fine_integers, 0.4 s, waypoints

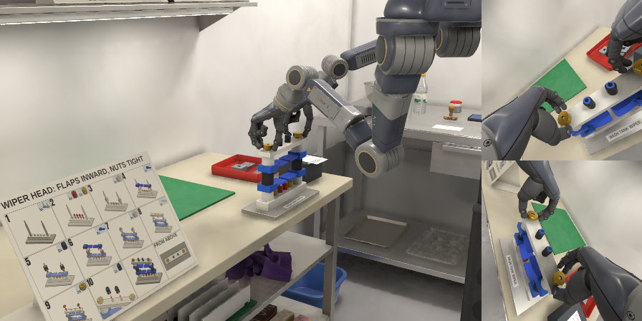R 523 -151 1087, 1 0 -100, 79 61 0, 35, tips 15 23 124, 23 76 126, 6 70 125, -10 41 64, -22 38 57. L 524 31 1087, 1 0 -100, -100 0 -1, 32, tips 16 -23 124, 23 -71 125, 6 -70 125, -10 -41 63, -22 -40 56. Base. Camera -304 1421 1509, 53 -80 -28, -83 -55 0
52342,-15099,108679,13823,28145,-6,3525,1460,2279,12448,2312,7585,12612,579,7022,12543,-1021,4094,6365,-2166,3842,5695,52356,3063,108746,-22143,22219,-84,3238,1562,-2320,12421,2348,-7074,12548,633,-7042,12500,-991,-4084,6329,-2204,-4022,5637,0,0,0

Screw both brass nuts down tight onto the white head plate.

52167,-14916,108781,6755,30680,35,3193,1457,2287,12450,2363,7034,12527,578,7030,12540,-1018,4065,6570,-2060,3944,5847,52183,2961,108775,-26750,16388,-68,3229,1549,-2338,12420,2355,-7039,12483,631,-7050,12497,-991,-4084,6529,-2165,-3990,5769,-7,2,0
